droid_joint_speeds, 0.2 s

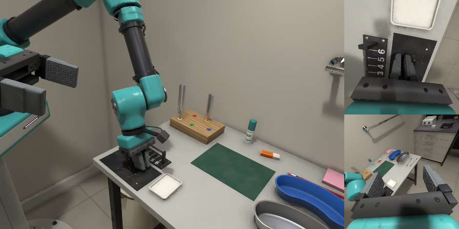R joints -17 10 145 23 -53 149, 495 -224 339, 97 4 -23, 4 -100 0, 94. L joints -12 56 102 128 -15 -157, 583 -8 19, 25 -18 -95, -59 -81 0, 8. Camera 700 -537 480, -6 88 -47, 99 10 6

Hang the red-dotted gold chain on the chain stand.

[0.00, 0.00, 0.00, 0.00, 0.00, 0.00, 0.00, 0.00, 0.00, 0.00, -0.01, 0.00, 0.01, 0.90]
